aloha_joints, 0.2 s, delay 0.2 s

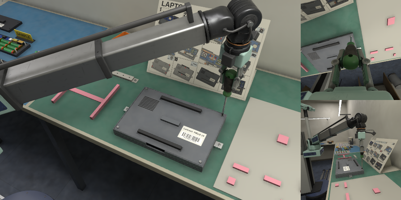R joints 54 101 239 239 0 -101 141, 596 -739 201, 0 0 -100, -24 -97 0, 31. Torso joints 577. Base. Camera -59 -847 820, 58 35 -74, 46 -88 -6
[0.935, 1.770, 0.239, 0.239, 0.001, -1.771, 2.454, 0.32, 0.577, 0.000, 0.000, 0.000]

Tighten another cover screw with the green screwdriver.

[0.934, 1.775, 0.239, 0.239, 0.000, -1.777, 1.798, 0.22, 0.577, 0.000, 0.000, 0.000]
